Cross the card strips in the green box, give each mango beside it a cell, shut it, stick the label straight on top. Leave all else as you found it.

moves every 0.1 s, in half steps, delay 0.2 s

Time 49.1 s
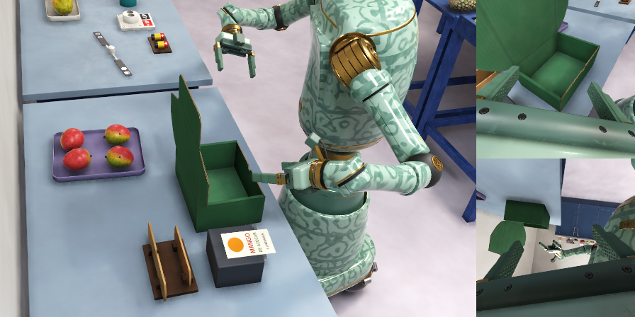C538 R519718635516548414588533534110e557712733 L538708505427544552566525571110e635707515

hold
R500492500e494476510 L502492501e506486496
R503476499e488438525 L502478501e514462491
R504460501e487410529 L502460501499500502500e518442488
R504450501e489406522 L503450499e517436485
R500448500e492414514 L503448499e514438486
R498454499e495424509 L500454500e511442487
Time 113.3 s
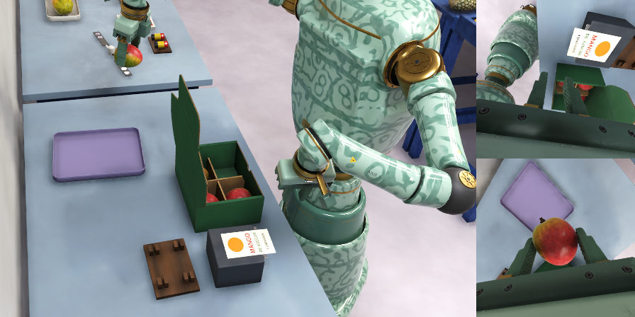C538 R445679576484599505533500595063e483632637 L550699473494594533401500483026e622668451

R503498499500500500497 B469540459
R503496499500500500497 B471538460
R500498500500500500497 B473535463
B476531467
R499500502500500500497 B480526473
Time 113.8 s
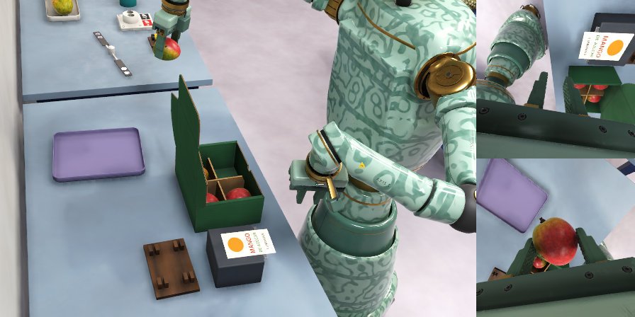C538 R469678589485599508546500589063e515632643 L558699472499594534400500498026e626668440

R500498500500500500497 B484520479
B489513486
B494506493
hold
hold
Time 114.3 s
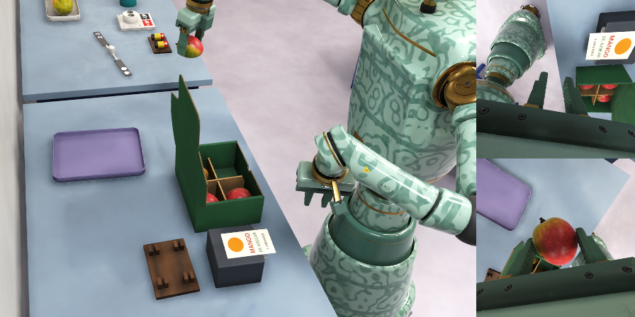C538 R483678594485598509553500585063e535632645 L561699470501594534400499506026e627668432

hold
hold
R503496499500500500497
R502498501500500500497
R502498501500500500497
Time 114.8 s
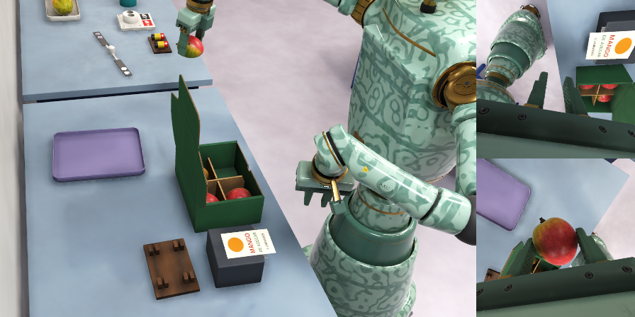C538 R482679594486599509553500585063e536632645 L561699470502594534400500506026e627668432

R502498501500500500497
R502496501500500500497
R502498501500500500497
R502498501500500500497
R500498500500500500497
hold
R502498501499500502497
hold
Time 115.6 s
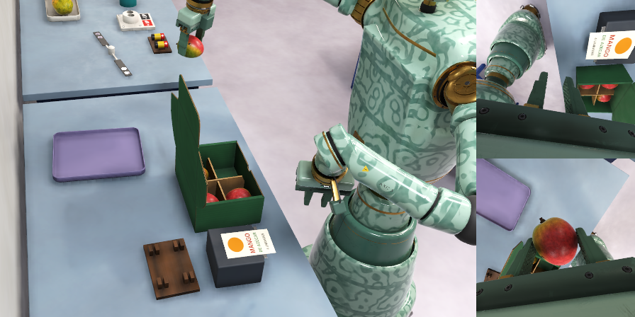C538 R482678594486599509553500585063e536632645 L561699471502594534400500506026e627668432

hold
hold
R523528464500482500500
R543560429501466498500
R554574411501458498500
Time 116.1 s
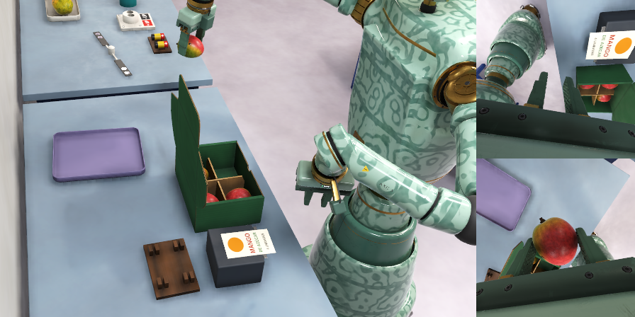C538 R483679594485598508553501585063e536632646 L561699471502594534400500506026e627668432

R554572410499458497500
R554572411498458499500
R553574413498458499500
R553574413498458499500
R554572411498458499500
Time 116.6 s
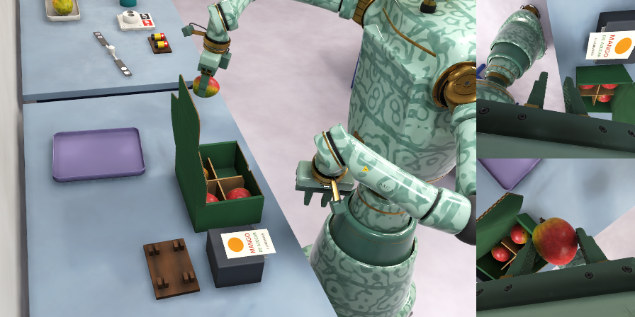C538 R496698571484599503518500598063e532641637 L561699471502594534400500506026e627668432

R552572411499458502500
R550570414499458502500
R547562424499462502500
R536550439499470502500
R522528466499484502500
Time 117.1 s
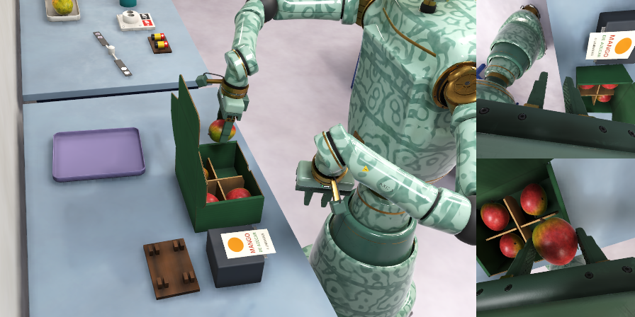C538 R509718548484599497480500598063e531655622 L561699470502594534400500506026e627668432

hold
hold
R499498502
R500502500
R500522504500500500497
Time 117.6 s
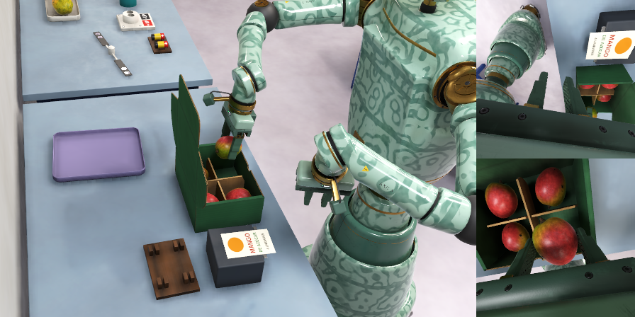C538 R513723542483598495470500595063e532660616 L561699471502594534400500506026e627668432

R501544509500502500500
R501558509
R500562504
R502558501
R503552499
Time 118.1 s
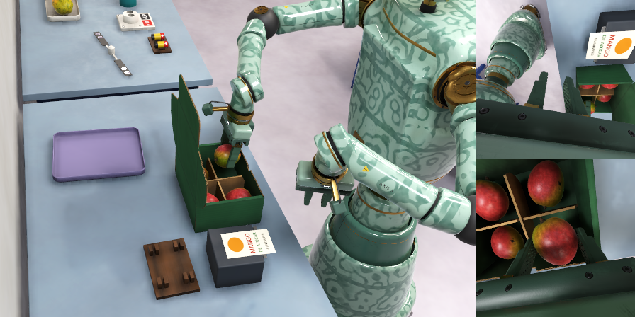C538 R513733543484599495471500596063e533665616 L561699471502594534400500506026e627668432

R503542499
R502534501
R502524501
R500516500500500500510
R500506500500500500509
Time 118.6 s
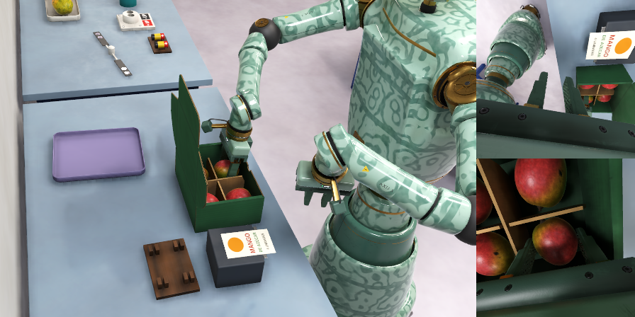C538 R513745543484599495471500596063e535673614 L561699470502594534400500506026e627668432

R502500501
hold
hold
hold
R499464502 L449494493516484504506
R499428502 L396488486532468506510
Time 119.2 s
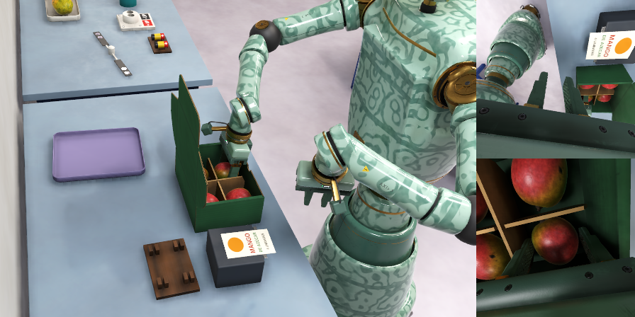C538 R513747543484599495471500596072e536674614 L561699470502594534400500506026e627668432

R497404501 L370486486536466506500
R496400500500494500493 L370484493530472505500
R488406504503478499500 L371486501524478505500
R477418508503460497492 L372490508520482503500
R468418516503448497500 L379496513516486502500
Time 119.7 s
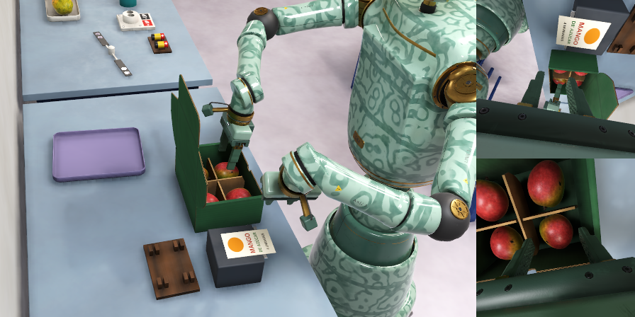C538 R512730543483598494469500595065e533664617 L537696468490584554401498484036e612672438

R466412527503440499493 L388498512512488502500
R469406535501438498500 L402498514507490503500
R470402540497438497492 L421498515506492502500
R466406543494440498500 L453498510
R463414546490440498494
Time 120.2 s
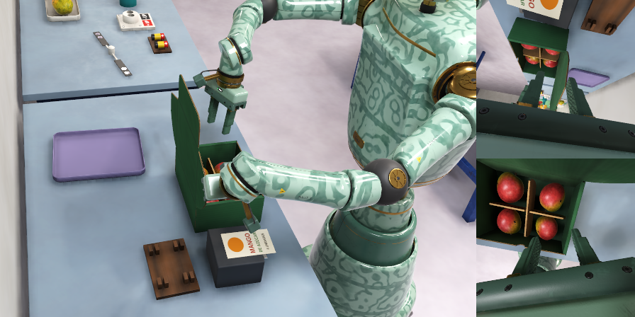C538 R505707548489599490430499571050e531654623 L507695470482575564404500473036e586666455

R458426542486440499500
R453442540483440500500
R442468538480442501500
R435490535478444502500
R430512525475448503500
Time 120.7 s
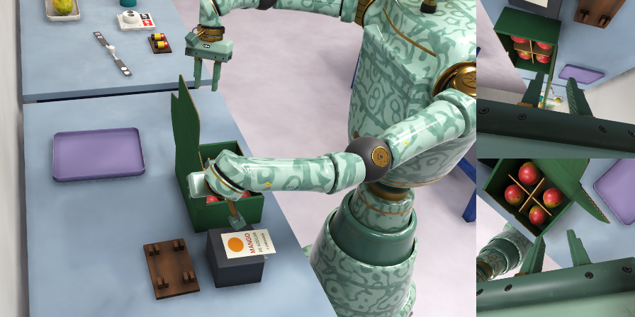C538 R495686559499597475403505524036e531649633 L501695471481574564404500471036e580660462

R429530517476454506500
R434542511478462507500
R444544506483470506500
R469530503490482505500
hold
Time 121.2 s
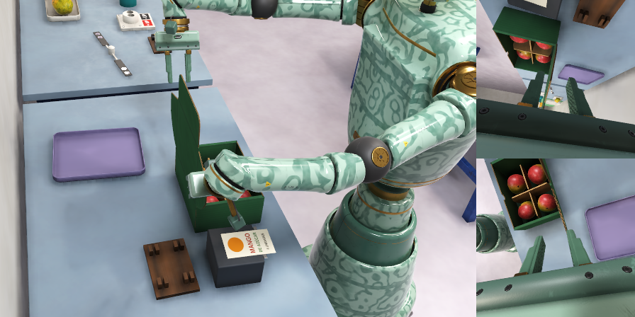C538 R477689566512590458402503479036e531655625 L501695471480574564404500471036e580660462

R500500500501500503500
hold
hold
hold
R508522486 L500518522500498500500
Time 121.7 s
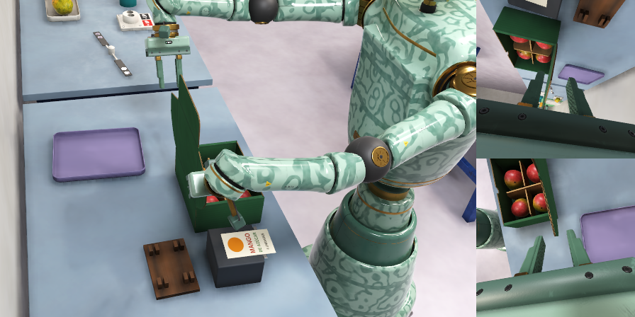C538 R473693566514588455404500471036e531654619 L501695471480574564404500471036e580660462

R514544475 L499536540
R515552473 L497544542500498500500
R511542478 L494534532
R508528484 L496524522
R504516489 L499514514
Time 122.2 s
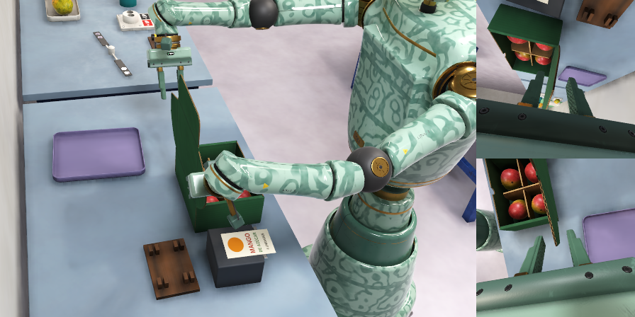C538 R474701562514588455404500471036e532659619 L501701477480574564405500470036e581667461

R502508494 L499508508
hold
hold
R501498503500500500464 L503496499500500500464
hold
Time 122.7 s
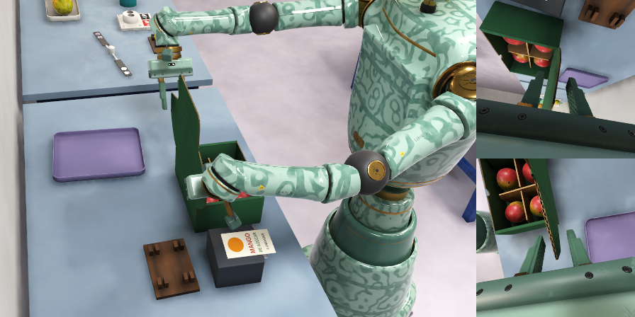C538 R475705560514588455404500471036e532662618 L500705481480574564405500470036e581670463

hold
hold
hold
hold
hold
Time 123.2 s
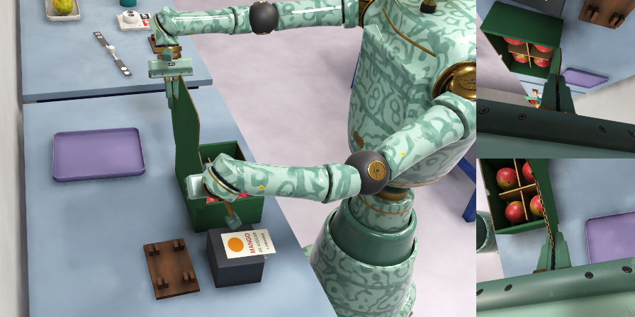C538 R475705560514588455404500471002e532662618 L500705481480574564405500470002e581670463

hold
L502498501
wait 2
R510498502500520500500 L509498504500480500500
R522498504500540500500 L519498507500460500500
R531498503500550500500 L527498513500448500500
R532498502500552500500 L528498515500446500500
R531498497498552499500 L525498518500446500500
R531498497498552499500 L522498519500446500500
